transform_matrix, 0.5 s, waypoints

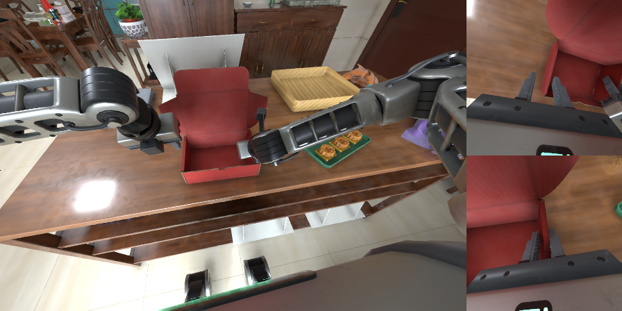R 461 -149 46, 68 -7 -73, -1 -100 9, 20. L 429 97 133, 41 -7 -91, -2 -100 7, 34. Base. Head -12 50. Camera 114 -15 439, 63 -13 -77, -20 -98 0
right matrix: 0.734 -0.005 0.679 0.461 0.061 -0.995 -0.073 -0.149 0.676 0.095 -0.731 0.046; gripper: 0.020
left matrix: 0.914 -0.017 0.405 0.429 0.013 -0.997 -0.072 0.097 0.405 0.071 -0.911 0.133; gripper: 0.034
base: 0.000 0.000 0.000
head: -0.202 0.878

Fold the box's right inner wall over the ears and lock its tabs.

right matrix: 0.745 -0.018 0.666 0.461 -0.011 -1.000 -0.015 -0.155 0.667 0.004 -0.745 0.041; gripper: 0.000
left matrix: 0.914 -0.017 0.405 0.430 0.014 -0.997 -0.071 0.096 0.405 0.071 -0.911 0.132
head: -0.200 0.878
